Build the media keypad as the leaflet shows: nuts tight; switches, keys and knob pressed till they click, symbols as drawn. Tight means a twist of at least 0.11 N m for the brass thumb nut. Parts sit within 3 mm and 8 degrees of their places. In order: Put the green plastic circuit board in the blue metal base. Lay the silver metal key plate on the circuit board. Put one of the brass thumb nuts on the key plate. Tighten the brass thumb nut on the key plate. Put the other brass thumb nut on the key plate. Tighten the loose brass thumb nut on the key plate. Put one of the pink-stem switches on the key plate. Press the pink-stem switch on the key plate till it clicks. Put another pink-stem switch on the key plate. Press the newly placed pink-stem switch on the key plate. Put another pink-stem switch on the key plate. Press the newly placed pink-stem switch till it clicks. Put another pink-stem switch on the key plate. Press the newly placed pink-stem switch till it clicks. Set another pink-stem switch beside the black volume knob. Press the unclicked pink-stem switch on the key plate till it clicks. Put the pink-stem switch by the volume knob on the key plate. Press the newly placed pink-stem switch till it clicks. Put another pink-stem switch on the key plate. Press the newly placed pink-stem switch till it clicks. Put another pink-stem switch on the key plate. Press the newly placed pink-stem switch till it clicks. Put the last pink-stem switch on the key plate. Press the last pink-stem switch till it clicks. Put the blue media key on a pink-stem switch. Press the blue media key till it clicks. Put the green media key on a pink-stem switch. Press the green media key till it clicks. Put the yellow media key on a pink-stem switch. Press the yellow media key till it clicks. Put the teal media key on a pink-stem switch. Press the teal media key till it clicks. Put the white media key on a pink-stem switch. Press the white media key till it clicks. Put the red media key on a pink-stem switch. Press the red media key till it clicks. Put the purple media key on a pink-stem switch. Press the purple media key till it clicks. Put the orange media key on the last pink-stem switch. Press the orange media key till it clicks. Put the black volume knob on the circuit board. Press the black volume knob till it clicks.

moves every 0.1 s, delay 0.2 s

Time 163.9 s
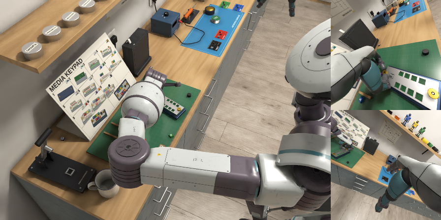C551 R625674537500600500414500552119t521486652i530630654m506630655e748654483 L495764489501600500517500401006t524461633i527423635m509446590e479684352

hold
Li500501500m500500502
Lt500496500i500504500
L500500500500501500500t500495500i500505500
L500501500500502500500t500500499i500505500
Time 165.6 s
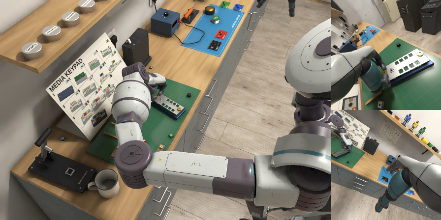C551 R624674537500600500414500552119t521486652i530630654m506630655e748654483 L495764490500600501433501426002t525459633i527427635m509446584e482701361

L502500501499536500500m500499498
L502500501498529500500e513495537
L502500501498521500500
L501500500498512501500t500494498m500498498
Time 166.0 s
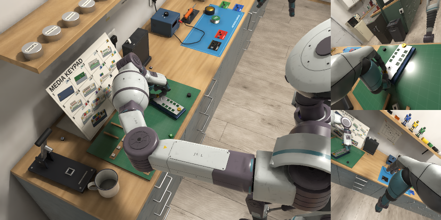C551 R624674537500600500414500552119t521486652i530630654m506630655e748654483 L496764490500600502404501471002t525459633i527427635m509446581e488704377

L501500500
hold
hold
Lt500497499i500502499
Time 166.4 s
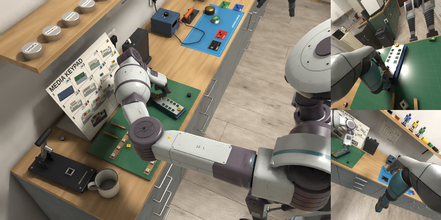C551 R625674537500600500414500552119t521486652i530630654m506630655e748655483 L496764490500600501400501491003t525459633i527427635m509444578e490702384

Lt501500500i500501500
Lt500501500i500499500
hold
Lt500501500i500498500
hold
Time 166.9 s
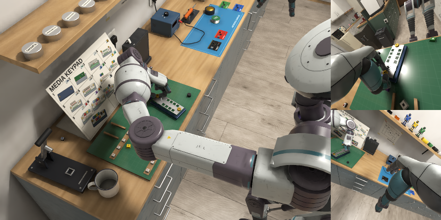C551 R625674537500600500414500552119t521486652i530630654m506630655e748655483 L496764490500600500400500491005t525461633i527427635m509444578e490702384

Lt500501500i500498500
hold
L500500500500494500500
L499500500500483500500
L498500499500470500500t500500499e486501465
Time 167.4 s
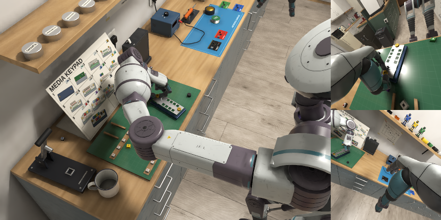C551 R625674537500600500414500552119t521486652i530630654m506630655e748655483 L496764490500600500401500490008t525462633i527424635m509444578e491702385

L498500499501458500500
L498499499501453500500t500500499e483496448
L499499498502457500500e485485455
L499498499502461500500i500499500m500501502
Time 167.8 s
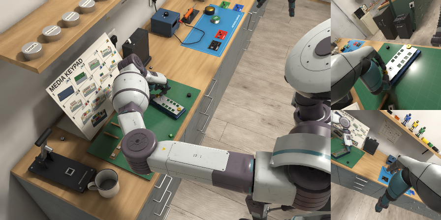C551 R624674537500600500414500551119t521486652i530630654m506630655e748655483 L496764490499600499417499444009t525463633i527424635m509444578e486702372

L499500499502463500500t499498501i499499500m500502508e490477470
L499500499502467500500m500502509
L499499499502470500500m500501509
L500499499501471500500m500500506e497488488
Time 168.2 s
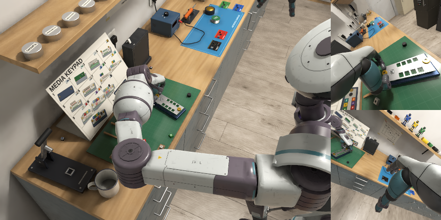C551 R625674537500600500414500552119t521486652i530630654m506630655e748655483 L495764490500600499461499408007t524462633i527423635m509445583e481694357

L500499498501471500500e499505490
L500500499501472501500t501499500
L499500500501478501500
L500499500501489501500m500500501
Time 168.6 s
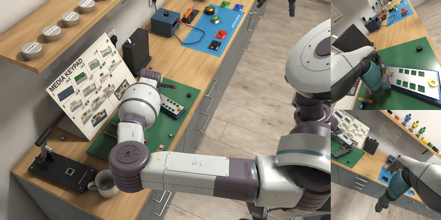C551 R625674537500600500414500552119t521486652i530630654m506630655e748655483 L495764489501600499504499400006t524461633i526423635m509446590e479690352

L500500500m500500502
hold
hold
Lt499497500i500503500
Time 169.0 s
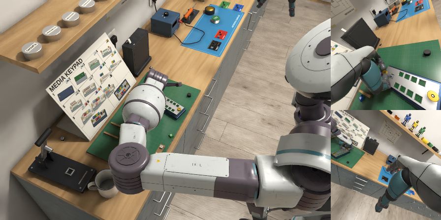C551 R625674537500600500414500552119t521486652i530630654m506630655e748655483 L495764489500600500518500402006t525461633i526423635m509446592e479691351

Lt500495500i501505500
Lt499500500
L500500500499502500500t500500499i500501500
L500500501499508500500t500498498i500502498m500500499
L500500501500515500500t501495498i501504498m500500496
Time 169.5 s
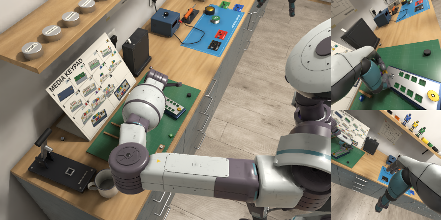C551 R625674537500600500414500552119t521486652i530630654m506630655e748655483 L495764489500600500518500402004t524460634i527426636m509446592e479691351

L500500500500522499500t501494498i501505498e500494502
L500500501500527499500i501504498m500500496
L500499502500530500500i501505498m500500496
L501500502500531499500t500494498m500500496e505531509
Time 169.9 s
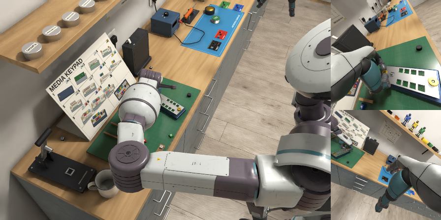C551 R625674537500600500414500552119t521486652i530630654m506630655e748654483 L495764489500600499492499400002t524459633i527426635m509446589e479690352

L501500502500532499500m500500496e508541514
L501501501500535499500m500500496
L502500501499537499500
L502500502499537500500m500500496
